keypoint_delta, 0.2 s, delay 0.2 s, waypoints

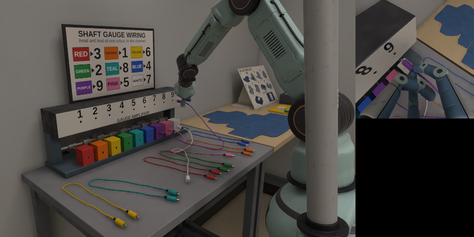R 27 266 1228, -4 70 71, 85 40 -35, 14, tips 0 28 100, 8 0 142, -9 0 142. Base. Camera 1295, 0 27 96, 100 -1 0

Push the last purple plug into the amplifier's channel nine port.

R494503505510504495486493505t500500500i486498491m513499493 B499500500
